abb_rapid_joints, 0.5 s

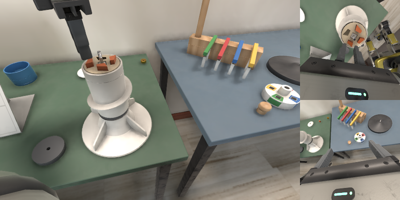R joints 64 63 -8 111 -83 99 4, 421 -291 359, 59 49 -65, 64 -77 0, 110. L joints 134 65 -100 118 -59 107 21, 321 268 271, 0 0 -100, -58 -81 0, 23. Torso joints 234. Base. Head 23 45. Camera 115 32 410, 65 28 -71, 40 -92 0
T_ROB_R: MoveAbsJ [64.4,62.8,-8.2,111.0,-82.6,98.9,3.6], vmax, fine, tool0;
T_ROB_R: g_MoveTo 110.0;
T_ROB_L: MoveAbsJ [134.0,65.2,-100.2,118.2,-59.3,107.2,20.7], vmax, fine, tool0;
T_ROB_L: g_MoveTo 23.5;
Set_torso [234.4];
Set_base [0.0,0.0,0.0];
Set_head [23.3,45.0];

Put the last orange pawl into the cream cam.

T_ROB_R: MoveAbsJ [67.0,62.5,-9.8,109.7,-82.0,99.6,3.4], vmax, fine, tool0;
T_ROB_L: MoveAbsJ [138.2,59.8,-96.1,125.7,-49.1,104.1,34.4], vmax, fine, tool0;
